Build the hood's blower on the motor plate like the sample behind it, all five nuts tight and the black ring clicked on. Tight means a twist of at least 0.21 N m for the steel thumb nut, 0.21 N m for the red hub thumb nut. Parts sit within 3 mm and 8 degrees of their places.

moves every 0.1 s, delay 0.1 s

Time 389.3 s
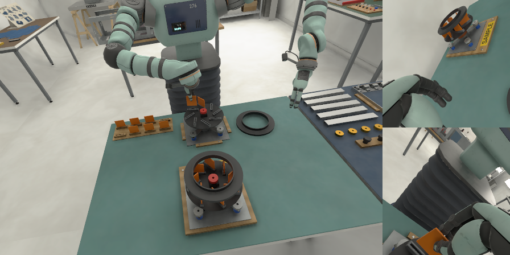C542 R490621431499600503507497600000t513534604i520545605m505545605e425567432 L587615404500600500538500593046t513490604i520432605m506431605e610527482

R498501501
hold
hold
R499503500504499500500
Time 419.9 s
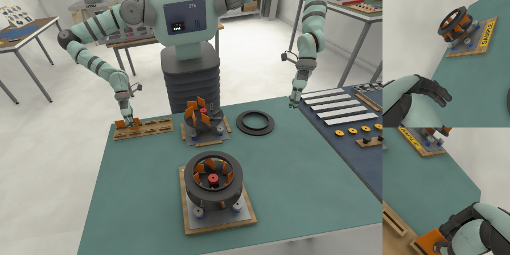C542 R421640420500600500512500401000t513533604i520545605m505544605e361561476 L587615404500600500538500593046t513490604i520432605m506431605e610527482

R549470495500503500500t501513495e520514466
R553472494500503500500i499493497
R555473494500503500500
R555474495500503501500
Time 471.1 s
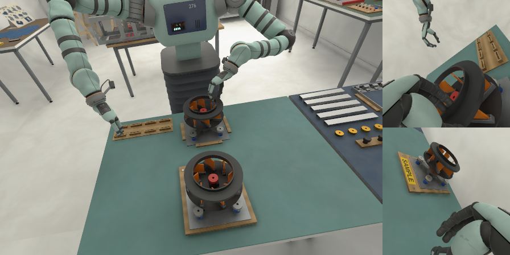C542 R423615381500600500562500421014t512526604i520553605m506553605e391519446 L516621432484598488577520560031t513483605i518440606m503439606e603590490

L523481491502495499500t500518499i500482499m500483499
L538487484503492499500t500519500i500482500m501482500
L549493479504490498500t500515499i500486499m501485500
L554498477504489497500i500492499
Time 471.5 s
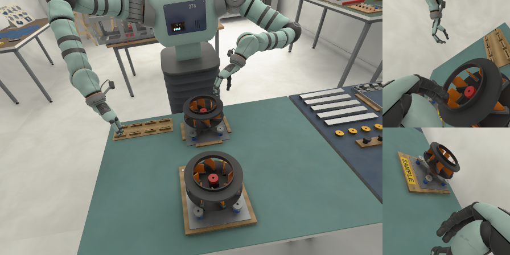C542 R423616381500600500562500421014t512526604i520553605m506553605e391519446 L526613428486598489573518566070t513502604i518419605m503420605e609582491

L555500477504489497500i500497499
L554501477504488497500
L554501476503488496500
L554502477503488496500
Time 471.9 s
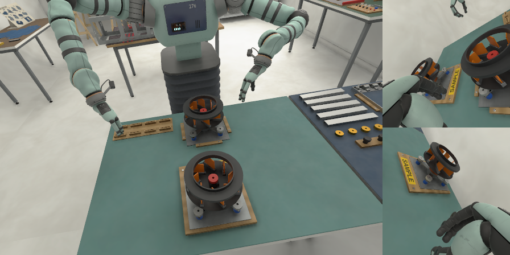C542 R423615381500600500562500421014t512526604i520553605m506553605e391519446 L550614418491599494561510579081t513510603i518411604m504411605e615572496

L554502477503488496500
L552502478503489496500
L549501479503489496500
L538501484502491497500
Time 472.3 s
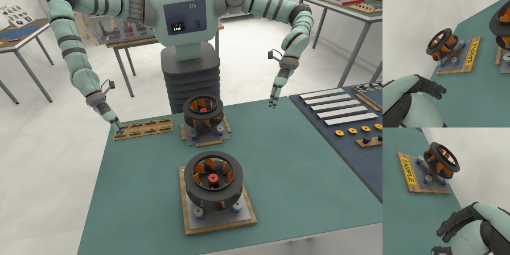C542 R423615381500600500562500421014t512526604i520553605m506553605e391519446 L574615408496600498547503588081t513511603i518411604m504411605e617568496

L525501490501494497500
L512499496
L503498499
hold
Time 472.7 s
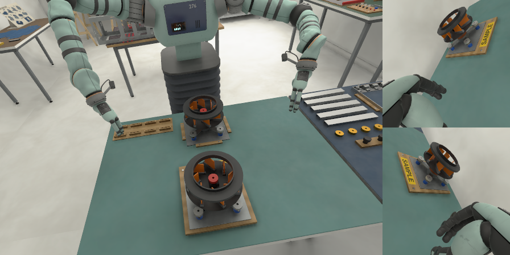C542 R423615381500600500562500421014t512526604i520553605m506553605e391519446 L587616403499600501538500592081t513511603i518411604m504411605e616567495

hold
hold
hold
hold
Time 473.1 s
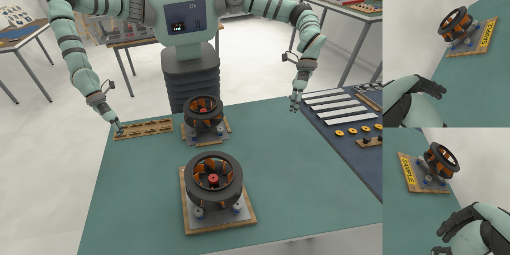C542 R423615381500600500562500421014t512526604i520553605m506553605e391519446 L587616403500600500538500592081t513511603i518411604m504411605e616567495

hold
hold
hold
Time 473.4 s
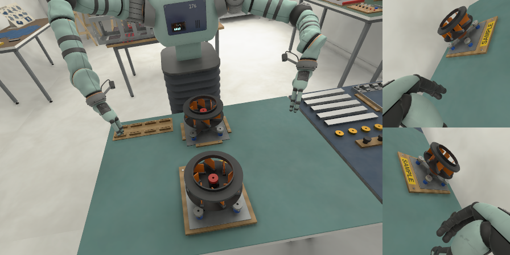C542 R423615381500600500562500421014t512526604i520553605m506553605e391519446 L587616403500600500538500592081t513511603i518411604m504411605e616567495

hold
hold
hold
L499498501
done
